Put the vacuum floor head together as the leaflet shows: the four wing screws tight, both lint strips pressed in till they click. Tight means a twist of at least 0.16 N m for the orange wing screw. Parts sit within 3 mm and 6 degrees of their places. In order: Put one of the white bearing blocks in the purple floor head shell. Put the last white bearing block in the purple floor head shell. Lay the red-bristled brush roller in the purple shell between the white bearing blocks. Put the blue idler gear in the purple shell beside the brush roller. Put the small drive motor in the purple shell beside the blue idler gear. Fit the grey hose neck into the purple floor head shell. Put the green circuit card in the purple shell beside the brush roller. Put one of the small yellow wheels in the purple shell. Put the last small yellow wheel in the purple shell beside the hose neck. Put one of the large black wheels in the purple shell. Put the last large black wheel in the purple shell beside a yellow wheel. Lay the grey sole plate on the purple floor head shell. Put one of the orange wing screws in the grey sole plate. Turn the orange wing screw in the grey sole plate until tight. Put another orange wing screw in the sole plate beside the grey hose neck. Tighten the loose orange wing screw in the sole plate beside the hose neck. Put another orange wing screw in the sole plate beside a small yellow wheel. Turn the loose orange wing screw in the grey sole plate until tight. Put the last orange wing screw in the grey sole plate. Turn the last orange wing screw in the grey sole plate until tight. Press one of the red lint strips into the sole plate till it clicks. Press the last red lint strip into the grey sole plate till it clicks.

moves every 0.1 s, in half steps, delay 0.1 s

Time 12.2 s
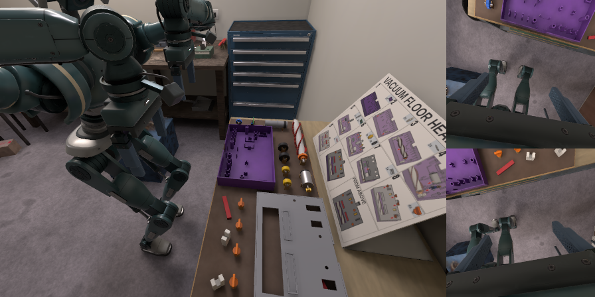C541 R458571327500600500485500401110e391509296 L469568398499600500486500401110e479530470

hold
B504498500
B513491500
B525483500
B535475499
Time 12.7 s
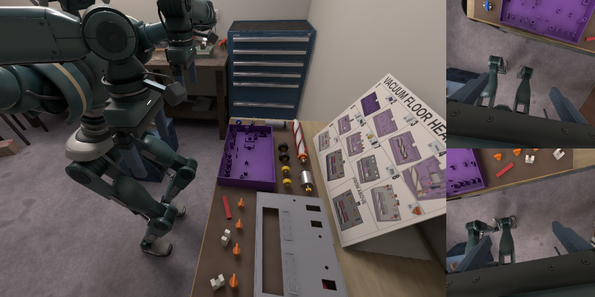C541 R463571323500600500485500401110e395509292 L473568395499600500486500401110e483530466

B542471499
B544469499
B542471499
B535476499
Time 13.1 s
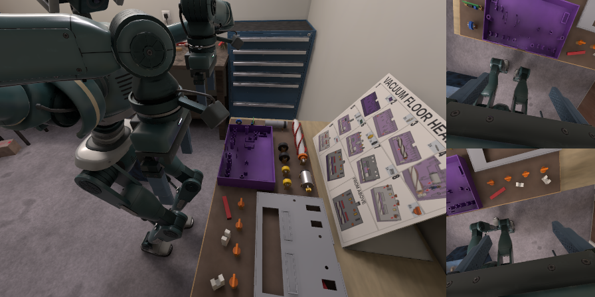C541 R479571308500600500485500401110e411509277 L490569379499600500486500401110e499530451

B525483500
B512492500
hold
hold
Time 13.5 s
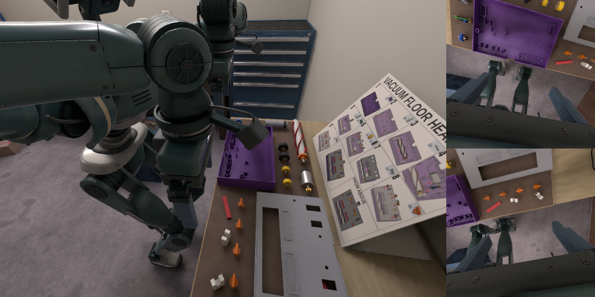C541 R485571302500600500485500401110e417509271 L496568373499600501486500401110e506530445

hold
hold
hold
hold
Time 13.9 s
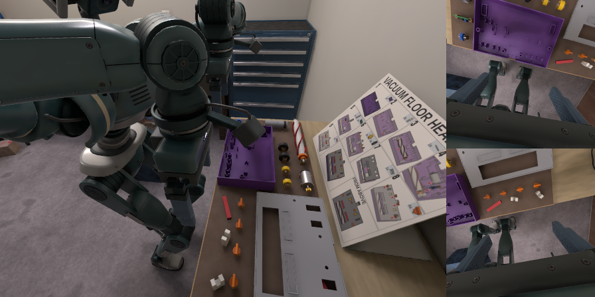C541 R485571303500600500485500401110e417509272 L495568374499600500486500401110e505530445

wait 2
R498500498500502500500
R497500493500504498500
R497502487502506498500e488506497
R496502483502508498500e484504497
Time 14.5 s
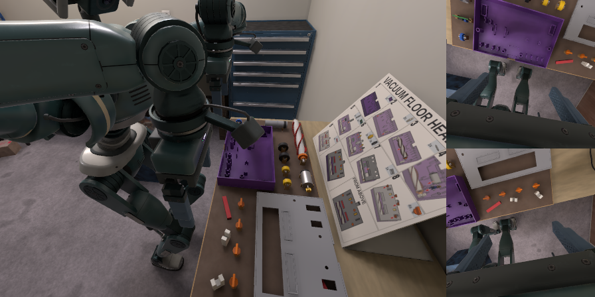C541 R484571301501600501482501402110e415510271 L496568374499600500486500401110e506530445

R494502480502510498500e480506496
R491504478503512497500e477512493
R489506475505514497500e473516492
R489508475505516497500e473520492
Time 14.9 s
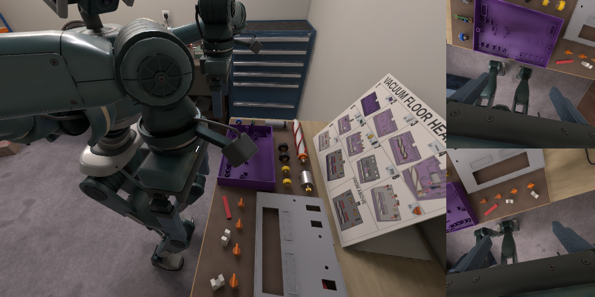C541 R482572297503600503474504403110e410513270 L496568374499600500486500401110e506530445

R489510473505516497500e473522492
R487514473507516497500e472526490
R487516475509518496500e472530490
R489520477511518496500
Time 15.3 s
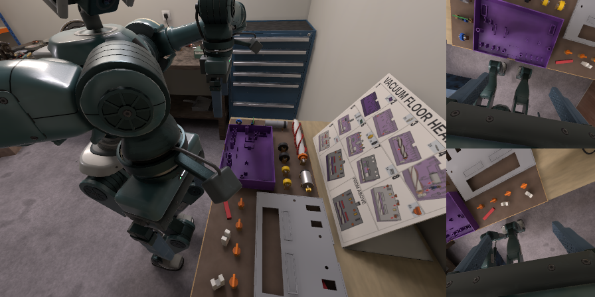C541 R480574292505600507464509407110e406517268 L496568374499600500486500401110e506530445

R490524481511516496500
R491528484511516498500e478540489
R494530490513516499500e484544488
R497532495515514499500e488546489
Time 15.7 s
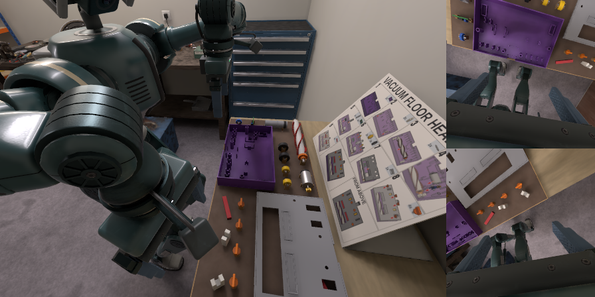C541 R478580288510598516452519414110e399527265 L496568374499600500486500401110e506530445

R502534502515512499500e494550489
R504536509515508499500e501556488
R509538516514506501500e504550489
R512536521512504501500e514546491
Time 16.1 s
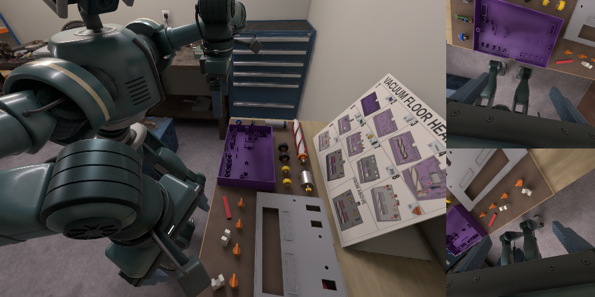C541 R479588290512596526447528420110e399538263 L495568374499600500486500401110e506530445

R516534528512502503500e519544490
R520532533510500502500e527540489
R521532535508498502500e533534491
R523526538506496501500e536530495
